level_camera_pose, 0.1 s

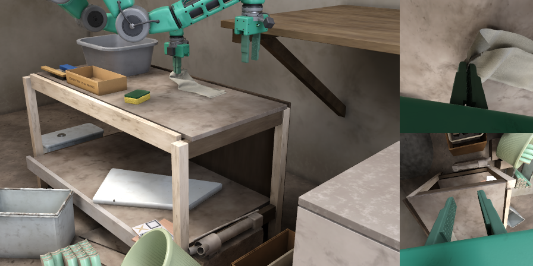R 158 309 1415, 0 100 0, -67 0 -74, 41. L -100 496 1981, 0 100 0, 74 0 -67, 4. Base. Camera 1181, 0 36 93, 100 0 0
R539577604500600500433500426041 L475624745500600500574500433004 B500500500

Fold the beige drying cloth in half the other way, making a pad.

L471630749500600500574500433005
